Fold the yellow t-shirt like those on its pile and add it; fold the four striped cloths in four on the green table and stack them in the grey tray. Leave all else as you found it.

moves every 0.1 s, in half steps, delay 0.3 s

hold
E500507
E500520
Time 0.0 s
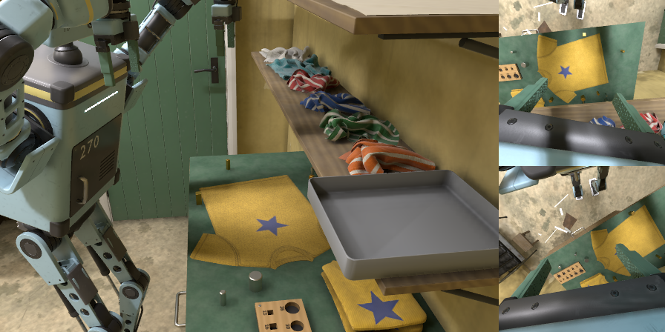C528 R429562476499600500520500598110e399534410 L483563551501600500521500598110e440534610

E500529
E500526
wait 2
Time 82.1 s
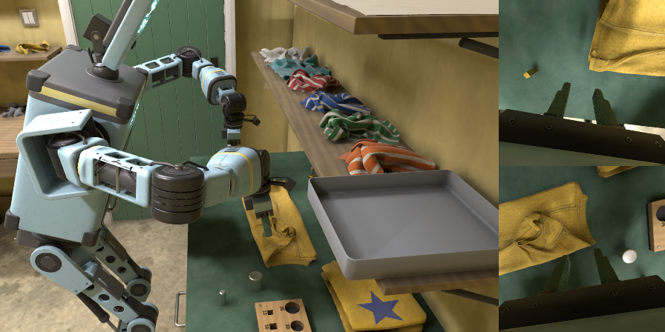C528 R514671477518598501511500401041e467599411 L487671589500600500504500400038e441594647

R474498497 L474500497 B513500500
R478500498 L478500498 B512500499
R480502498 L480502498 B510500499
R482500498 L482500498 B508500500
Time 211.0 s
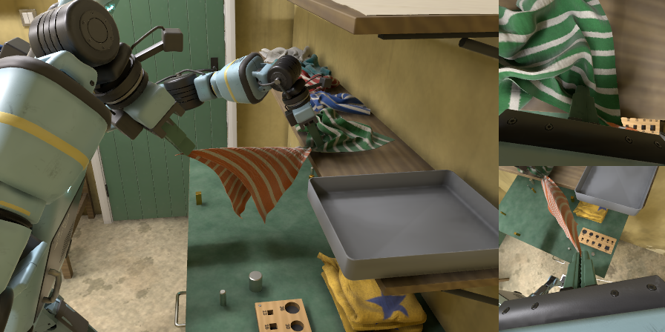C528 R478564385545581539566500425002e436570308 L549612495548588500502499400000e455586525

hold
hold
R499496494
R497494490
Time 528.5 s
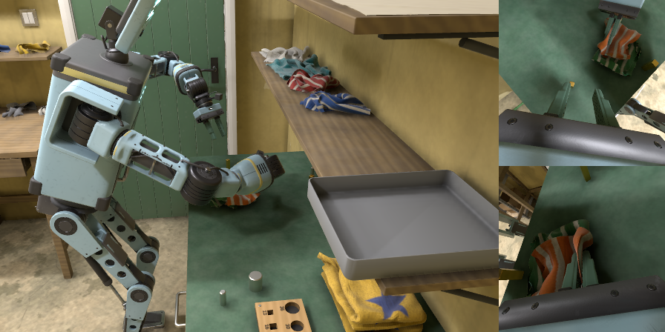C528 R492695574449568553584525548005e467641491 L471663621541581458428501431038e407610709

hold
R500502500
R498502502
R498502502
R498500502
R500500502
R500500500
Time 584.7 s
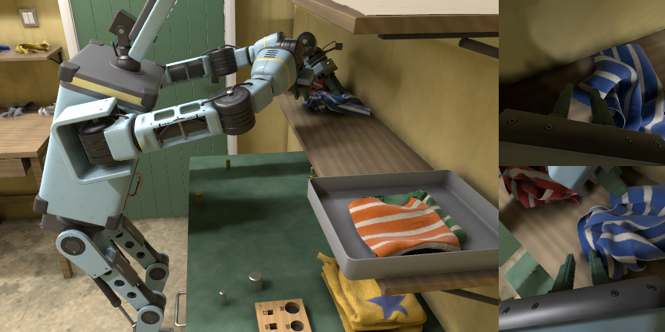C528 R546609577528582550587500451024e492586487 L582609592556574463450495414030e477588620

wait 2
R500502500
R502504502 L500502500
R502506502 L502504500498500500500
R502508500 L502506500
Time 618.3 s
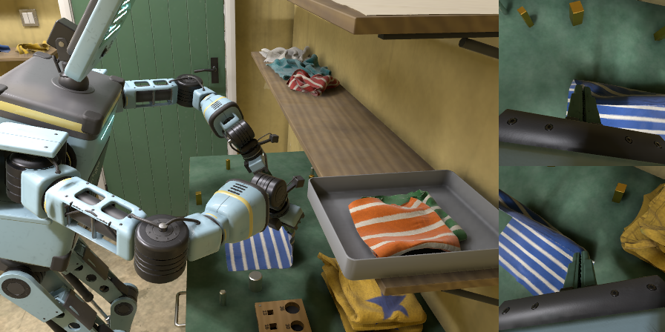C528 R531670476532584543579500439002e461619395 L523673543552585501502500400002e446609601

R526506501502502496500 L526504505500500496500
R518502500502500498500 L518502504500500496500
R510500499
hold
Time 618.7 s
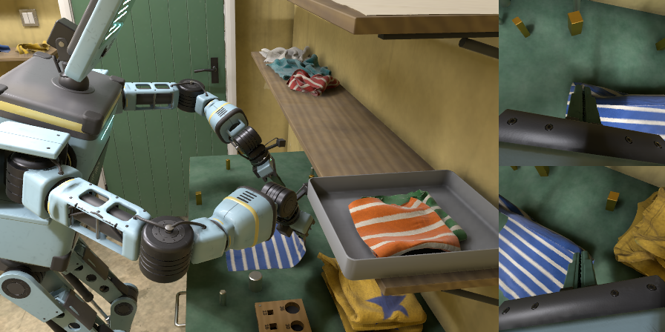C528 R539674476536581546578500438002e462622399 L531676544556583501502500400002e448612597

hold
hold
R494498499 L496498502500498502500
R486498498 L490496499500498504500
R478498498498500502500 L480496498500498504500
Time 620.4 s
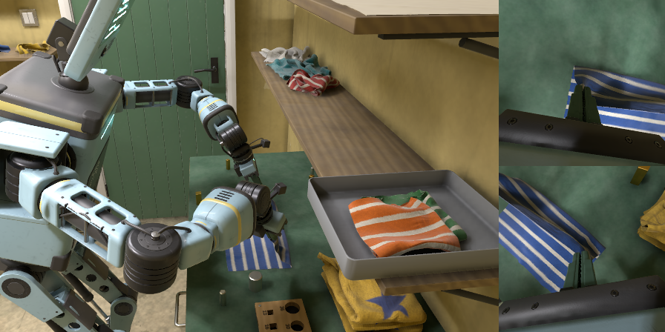C528 R517676475527587541585499447002e458620390 L510677542542591504510500401002e445610602

R458522497494486503500 L458520497499494508500
R458524497492486503500 L460522498499494508500
R458524495492484503500 L460522496499492510500
R460526496491486505500 L460524496499492510500
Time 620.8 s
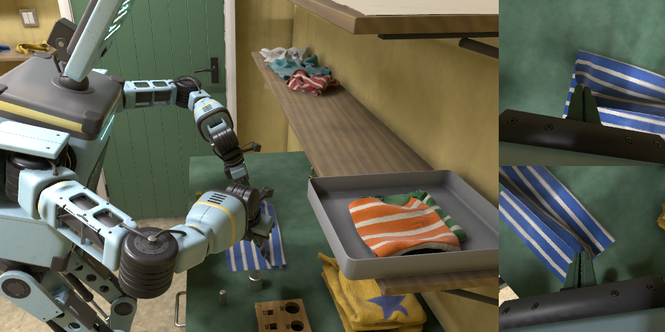C528 R507680474519590538590500456002e456621388 L501680541536593505515500401002e444611604

R462526498493488505500e500500500 L460526496499492508500
R466524498494488503500 L466522498499492506500
R472518499494490501500 L472518499499494506500
R478516500496494502500 L480516498499496506500
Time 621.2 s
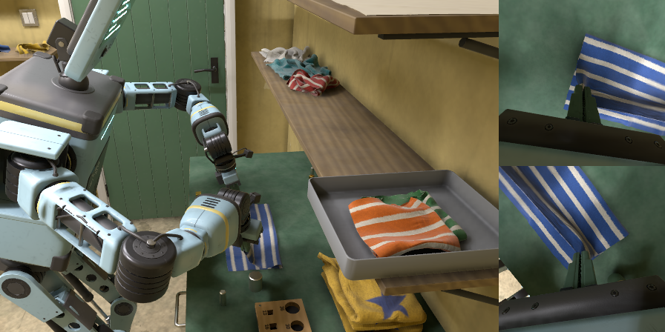C528 R498685473513593534594500465002e455622387 L492685540529595506520500402002e443614604

R486510498498496502500 L486512498
R494506499 L492506499500498502500
R498502500500498500500
hold
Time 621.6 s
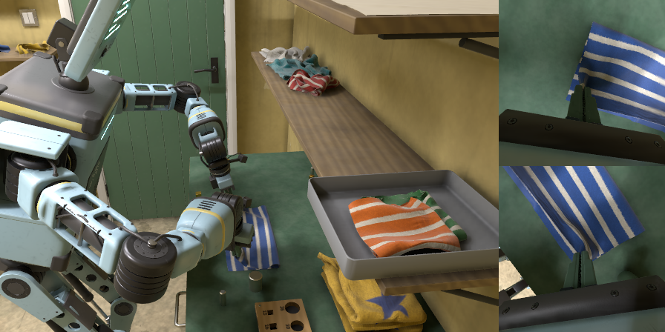C528 R492689473510594532596500471002e455622387 L486689540525597506524500403002e443616605

hold
R500502500 L500502500
R498504500 L498504500e502496500
R496508500498498500500 L496506500e500496500
R494510499 L496508500
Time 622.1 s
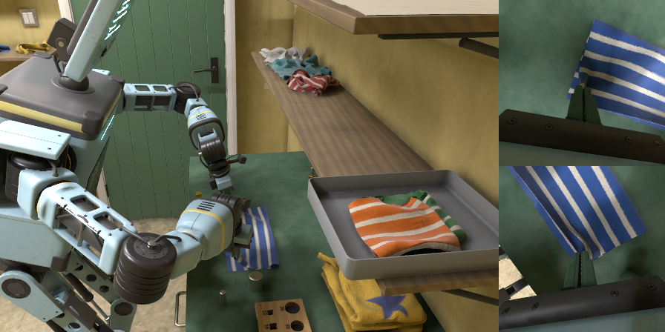C528 R492690473509594532596500472002e455623387 L486690540525597507525500403002e443617605

R492512499 L496510500
R490516497500498500500 L492516499498498502500
R490516497498496500500 L492514499
R490516499498496502500 L492512501
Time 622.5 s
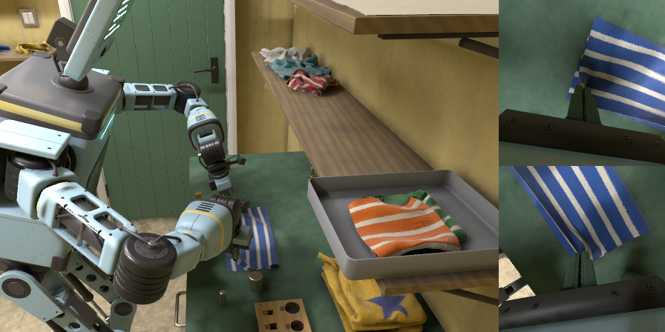C528 R491691472509595531596499473002e455623387 L485691540525597507525500403002e443617604

R492514499 L494512501
R494510499500498500500 L496510500
R494508499 L496508500
R496506500 L496506500
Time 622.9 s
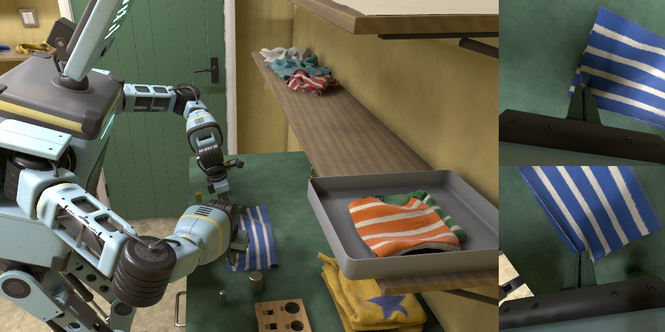C528 R489695472508595530597500475002e454625387 L483694540524597506525499403002e442619605

hold
hold
hold
R500500500500500500510 L500500500500498500510
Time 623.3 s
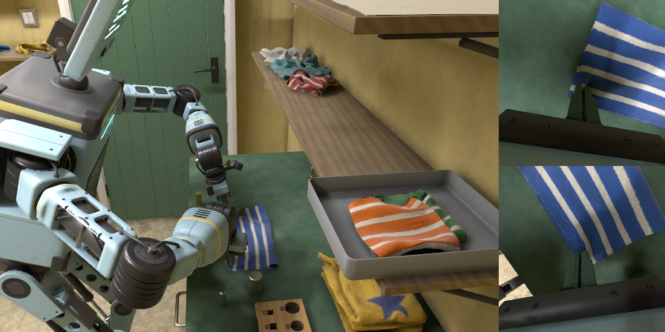C528 R488697472508595530597500476002e454626387 L483696540524597506525499403002e442620605

R500500500500500500508 L500500500500498500508
hold
hold
R500500500500500500511 L500500500500500500510
hold
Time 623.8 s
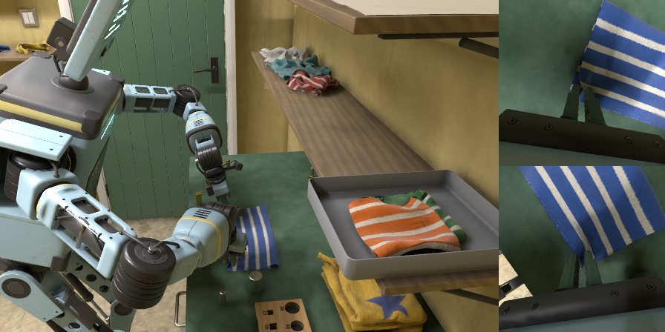C528 R488697472508595530597500475009e454626387 L483696540524597506526499403010e442620605

hold
hold
R500500500500500500506 L500500500500500500506
hold
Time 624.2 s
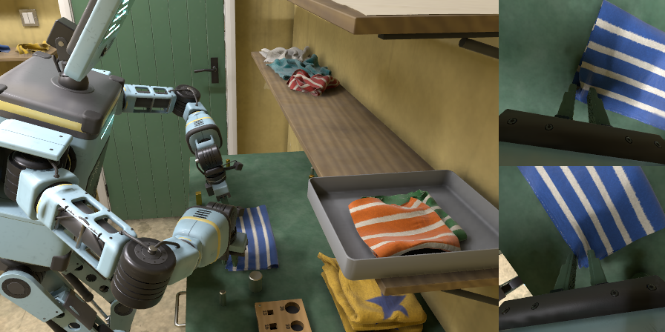C528 R488697472508595530597500475020e454626387 L483696540524597506526499403020e442620605

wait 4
R500492500 L500492500
R500482500500500500503 L500482500500502502503
R500474500500504500500 L500472500
R502470500500508500500 L500468500500502502500
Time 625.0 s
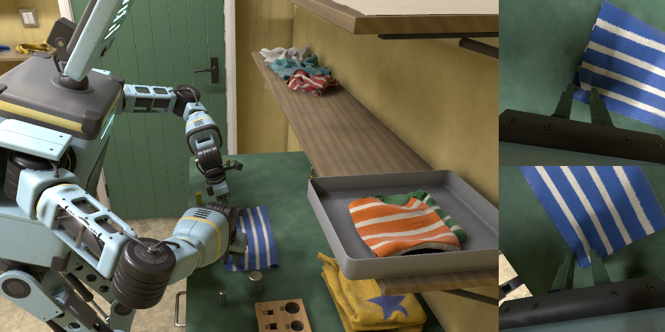C528 R488697472508595530597500475026e454626387 L483696540524597506526499403026e442620605

R502466502502518498500 L502466498500504504500
R500468502504526498500 L505464494499506508500
R500470504504530498500 L507466491499508508500
R499472506504530498504 L509466489499508508500e511476491
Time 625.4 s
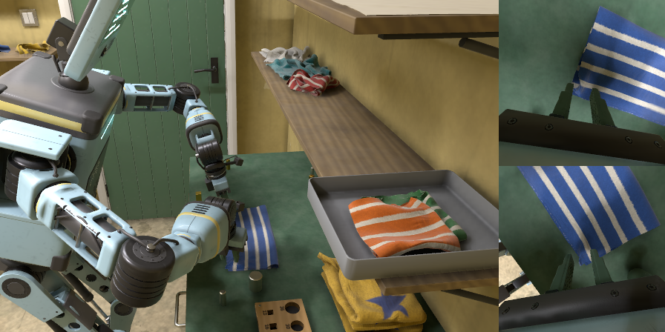C528 R488691472509595530596500473029e454624386 L483691540523597505525500403029e442617606

R497476508504530498500e502492498 L511472487499508508500e513478487
R497478508506528497500 L514474483499508508503
R497480510504528496500 L518478480499508508500
R495486509504530498500 L521482478497508508500
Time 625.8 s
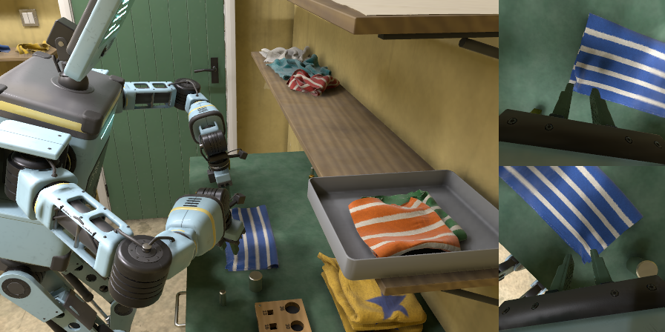C528 R488685473517594530588499453033e453623384 L484683538518598504520500402029e443613605

R495490509504526498500 L518488480497506508500
R495494509504520498503 L516494482499506506500
R497498508502516498500 L512496485
R498500504502510500500 L509498489500502502500
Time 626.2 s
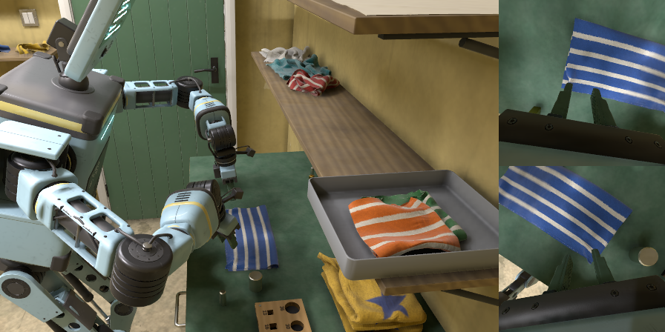C528 R487680475526592528575499434033e454622385 L488678534512599502514500401032e446610600

R498500502500504500500
R500500500500502500500
hold
hold
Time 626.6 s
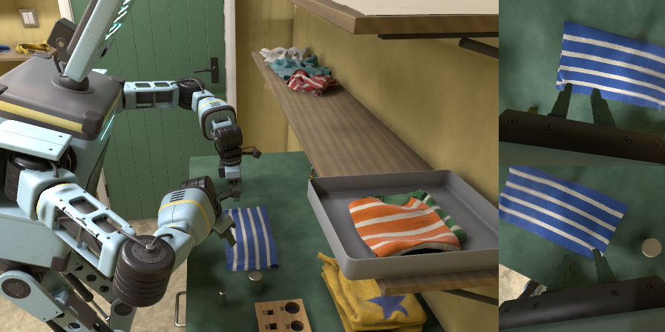C528 R486680476530592527566500425036e454624386 L490677530509600501510500401032e449610596

R500500500
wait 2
R500500502
R499500506 B500498500
R497500510 B501496500
R497500512 B501494500
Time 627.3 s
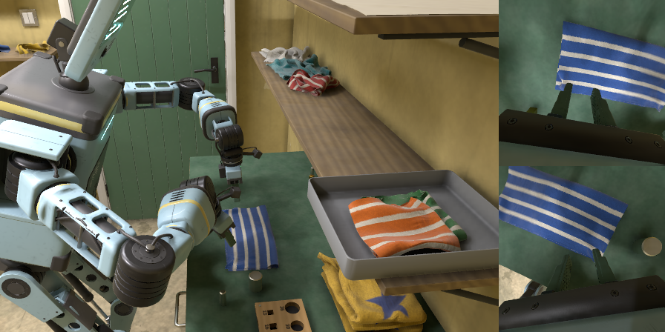C528 R486680476530592527566500425036e454624386 L491677530508600501510500401032e449610596

R496500516 L502500498 B501492500
R494500521 B502490499
R493500525 B502488499
R495500526e515500524 B502487500
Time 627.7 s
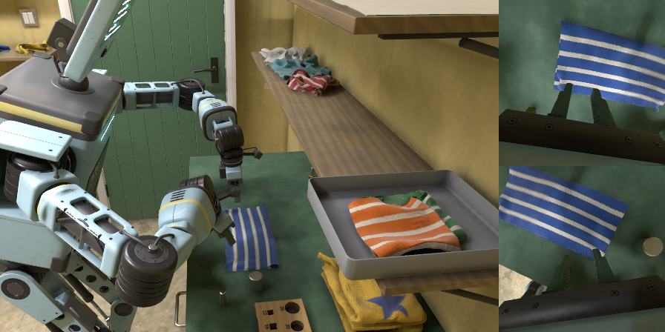C528 R486680477530592527566500425036e456625386 L491677529508600501510500401032e449610595

R493500527e515498526 B502486500
R491500531 B502485499
R490500533 B502485499
R491502531 B503485500
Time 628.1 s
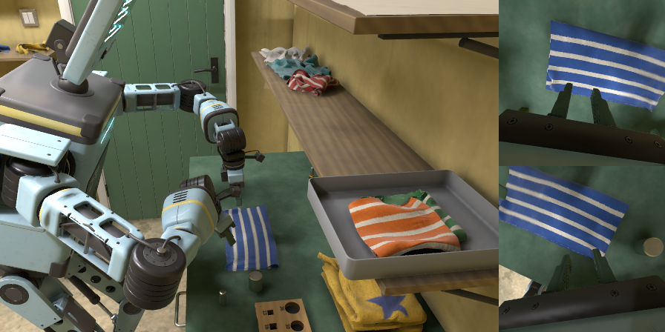C528 R486680477530592527566500425036e460626386 L493677524508600501510500401032e451610590

R493500531 B503485500
R493500531500498500500 B502485499
R493500529 B502486499
R491500525 B502487500
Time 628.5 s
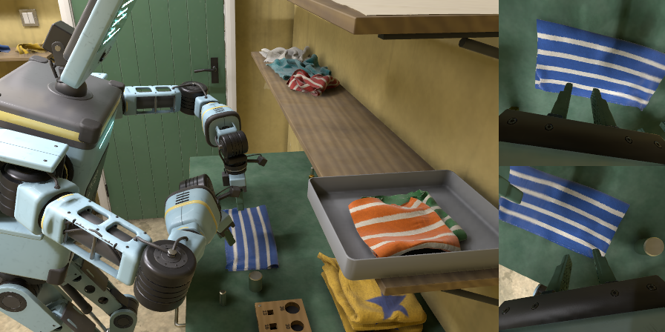C528 R486680477530592526565500424036e464627386 L494677517508600501510500401032e452610583

R493500523 B502488500
R496500522 B502490499
R496500518 B501492499
R497500514 B501494500
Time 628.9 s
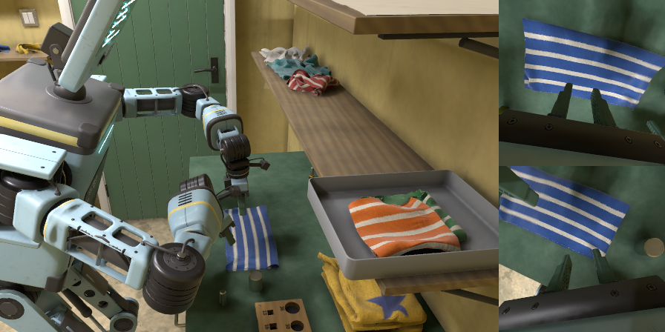C528 R486680477530592527566500425036e468628386 L496677511508600501510500400032e454610577

R497498510 B501496500
B500498500
hold
hold
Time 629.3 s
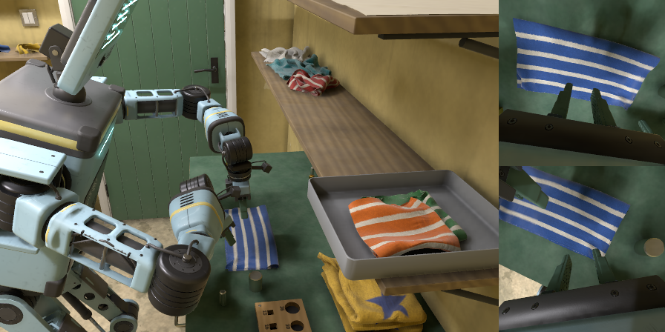C528 R486680477530592527566500425036e470629386 L497677507508600501510500400032e455610573

hold
hold
L502500500
R498502498500504500500 L506500501
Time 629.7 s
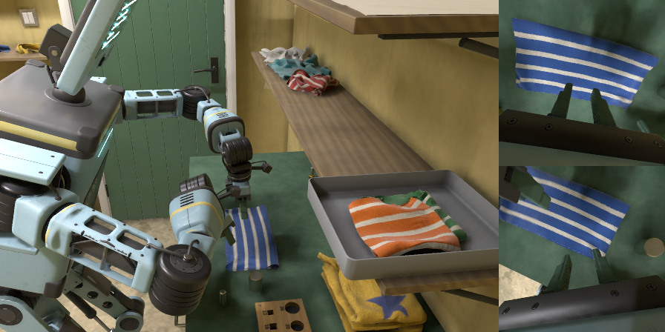C528 R486680478530592527566500425036e470629386 L497677506508600501510500400032e455610573

R496504496502510500500 L514500499500500502500
R495506493504516498500 L522502498500502504500
R495508491504522498500 L529502495499502506500
R495512487506526499500 L533502489499502506500
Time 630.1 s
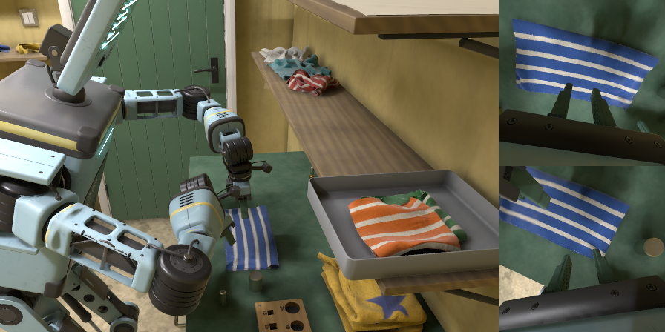C528 R486680477531592526565500424036e470629386 L498677506508600501510500400032e456610572

R495512487506530499500 L536504484499502506503
R497514488506532499500 L533506477499502506500
R499514490506534499500 L529508471499502506500
R501516488506532499500 L526512459
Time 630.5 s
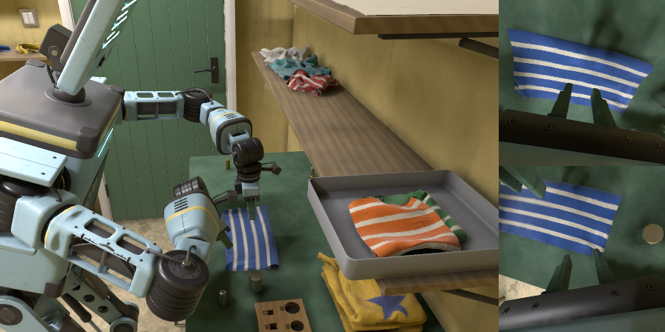C528 R485682475536590524552502415036e468633385 L504677505504600500508500400032e458611568

R505516490506530499500e493516505 L526518446
R505514490504528498500 L523522438
R505514492502526500500 L519524436
R505514494502520500500 L513526433
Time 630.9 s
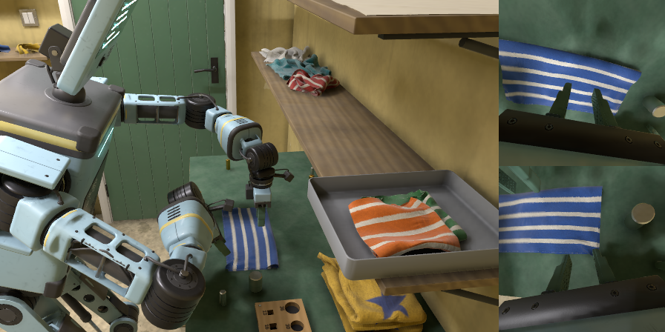C528 R485685473542589519530506405036e466638385 L510679499500600500507500400035e461613557

R507514495502514500500 L509526435
R509512493 L506524442
R509510495500502500500 L503520454
R506506499500502500500 L502516466
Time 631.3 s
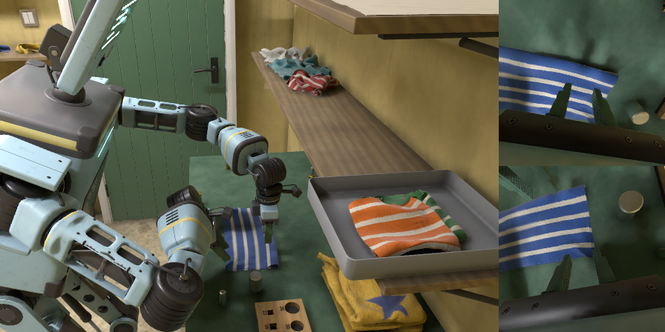C528 R486688471546588512511508401036e465641387 L514685484500600500507500400035e463616541

R504504500 L501510476
R502502500 L499506488
hold
hold
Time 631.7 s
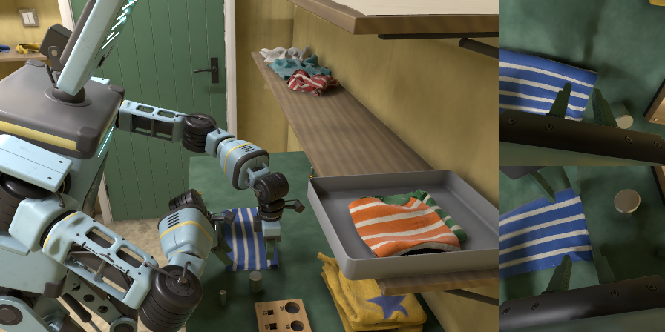C528 R487690470546588511507509401036e464642387 L515689474500600500507500400035e463619529

hold
R502502500 L502502500
R502506500 L502506500502500500500
R504508498 L502510498
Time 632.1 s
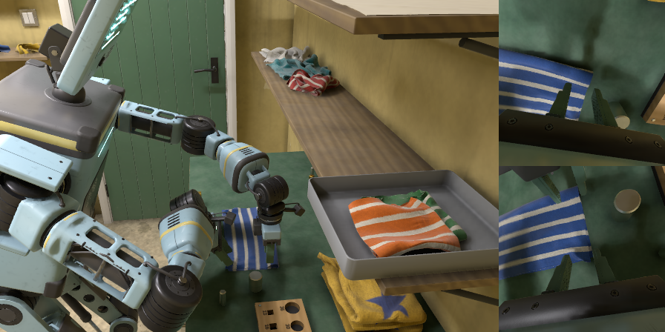C528 R488690470546588511507509401036e464642387 L515690472500600500507500400035e462620527

R504510498 L504512498504500500503
R506514499500500498500 L506516501504500500500
R506516499 L504518500504502500500
R506514499 L504518500504502500500
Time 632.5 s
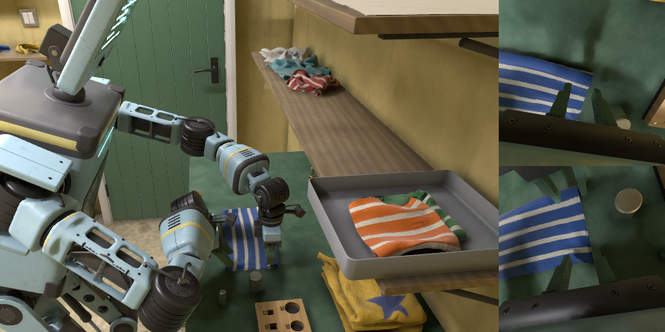C528 R488692470546588511507509401036e464643387 L516692472500600501507501400035e462620525

R504510498 L506514499504500500500
R504508498 L504510498
R502506498 L502508500502500500500
hold
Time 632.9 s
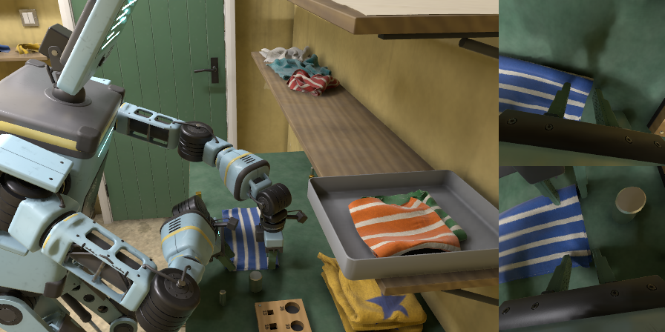C528 R490695470547588511507509401036e463644386 L517695472499600504507504400038e461622520

hold
R502500500
hold
R500500500
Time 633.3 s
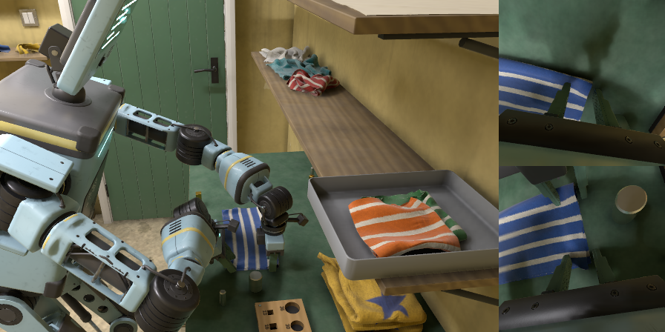C528 R490696469547588511507509401036e463644386 L517697472499600505507505400038e460623517

R500502500 L500502500
R500504500 L498506500
R502506500 L498506500
R502506500 L498506500
L500506500
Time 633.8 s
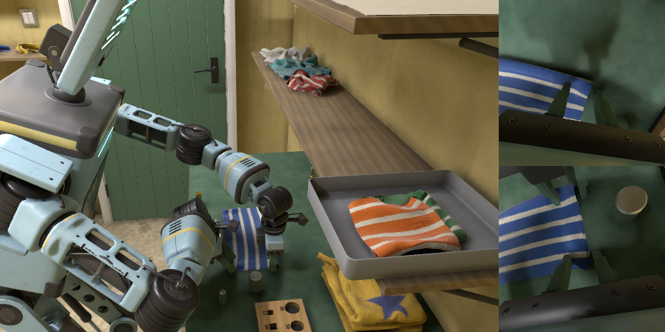C528 R490696469547588511507509401036e463644386 L517697472499600505507505400038e460623517

R500504500 L498506500
R502506500 L498506498
R502506500 L498506500
hold
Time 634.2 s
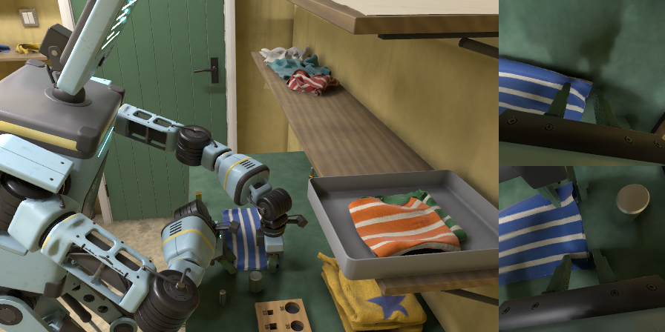C528 R491697469547588511507509401036e463645386 L517698472499600505507505400038e460624517

hold
R500502500
hold
R500504500
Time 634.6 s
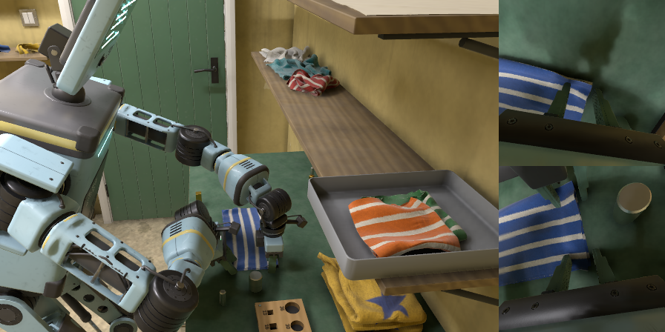C528 R491698469547588511507509401036e462645386 L517698472500600505507505400038e460624517

hold
R500506500
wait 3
R500506502502500502497 L498506500502500500496
R500504504 L498506502
R499504508502500500495 L499506506500500502495
R499504510 L499506508500500502500
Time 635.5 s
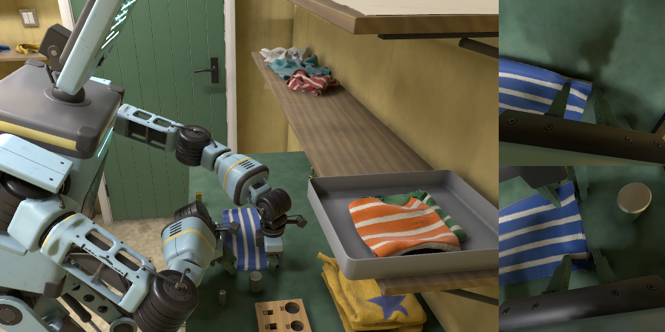C528 R491698469547588510507508401035e462645387 L517698472500600505507505400037e460624517

R499504510502500500495 L499504512502500500495
R499504510 L499506512
R499504508502498502494 L499506508500500500494
R501504508 L499506510
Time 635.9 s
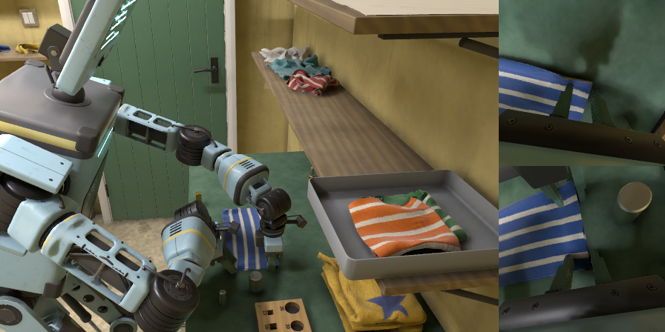C528 R491698470547588510507508401025e462645387 L517699472500600505507505400025e460624518

R501504508502500500495 L499506508502500502497
R501504508 L499506508
R501504506500500500496 L499506506500500500495
R501504506 L499506508
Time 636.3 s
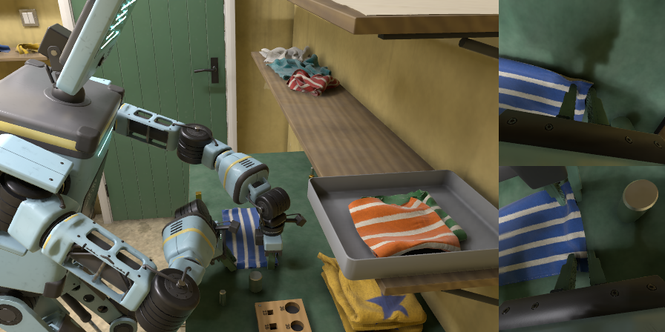C528 R490698471546588511507509401014e463645388 L517698474500600505507505400015e460624520

R502504504500500500497 L499506508500500500496
R502504504 L499506510
R500506502 L501506510502500502495
R502506502 L501506508502500502495
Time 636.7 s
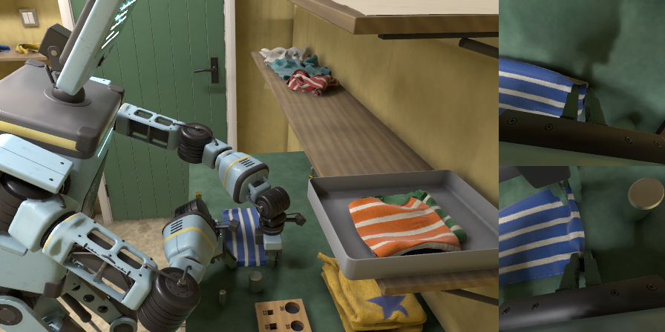C528 R490698473547588511507509401005e463646389 L516698474500600505507505400010e461624521

hold
hold
R500504502
hold
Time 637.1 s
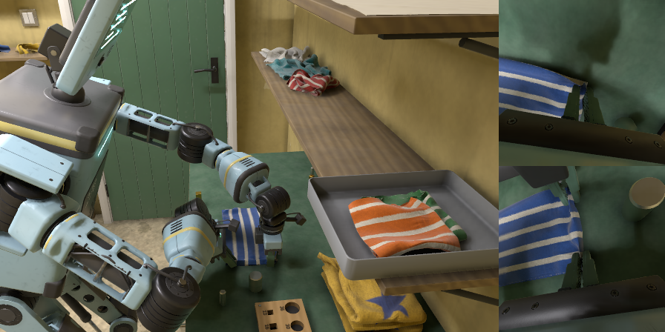C528 R490698473547588511507509401005e463646390 L516698475500600505506505400009e461624522

hold
R502506502
hold
hold
R500504502 L499508506
hold
R502506502
L501506506
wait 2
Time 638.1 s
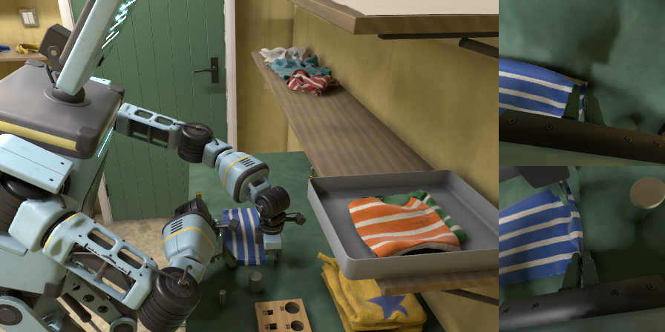C528 R490698473547588511507509401005e463646390 L516698475500600505506505400009e461624522

hold
hold
R500504502 L500508504
hold
hold
R502506500 L501506506
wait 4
R502504500 L500508504
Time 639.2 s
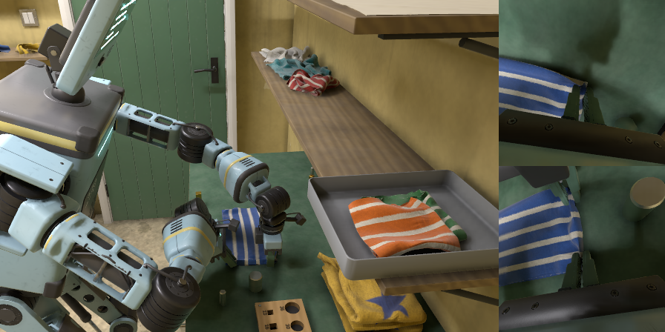C528 R490698473547588511507509401005e463646390 L516698475500600505506505400009e461624522

hold
R502506500
hold
L502506504
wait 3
L499508506
hold
L502506504
hold
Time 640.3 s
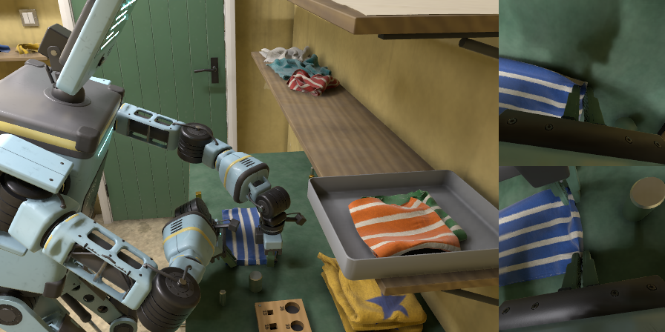C528 R490698473547588511507509401005e463646390 L516698475500600505506505400009e461624521

hold
L500508504
hold
hold
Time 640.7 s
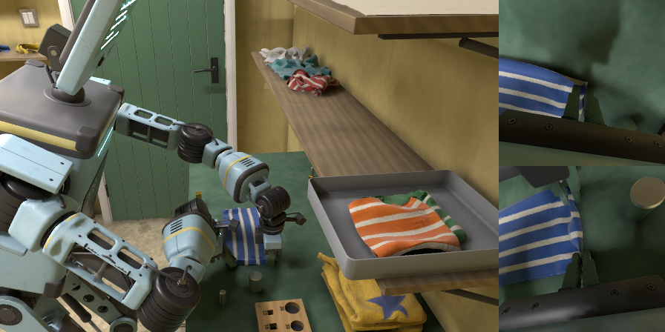C528 R490698473547588511507509401005e463646390 L516698475500600505506505400009e461624522

L502506504
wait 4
L500508504
hold
hold
L502506504
hold
hold
R502504500
R502502500 L502504504
hold
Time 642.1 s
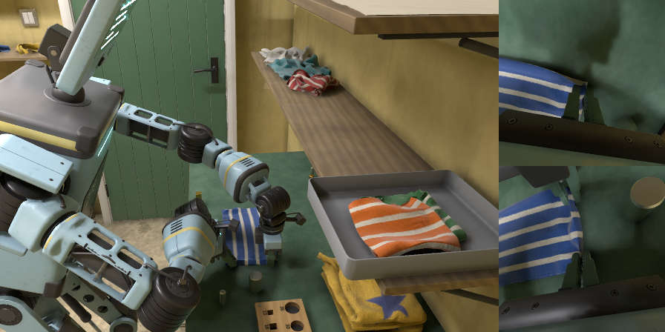C528 R490698473547588511507509401005e463646390 L516698475499600505506505400009e461624521

R502500500 L502502504
R500498500 L501500506
L500500504
R502498500 L500500502
L500500500
R500500500
hold
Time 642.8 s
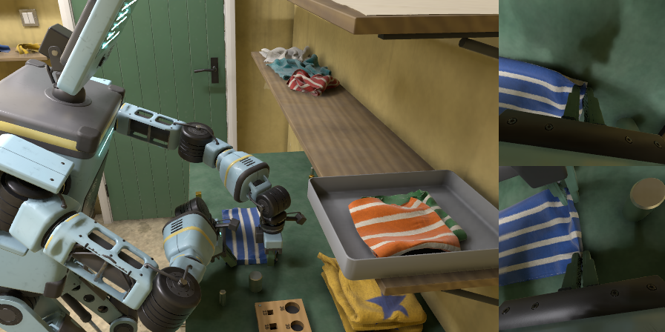C528 R490698473547588511507509401005e463646390 L516698476499600505506505400009e461624522

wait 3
L498502500
hold
hold
R500496500498500500500 L500496500498498500500
R500488502496500502500 L500488500
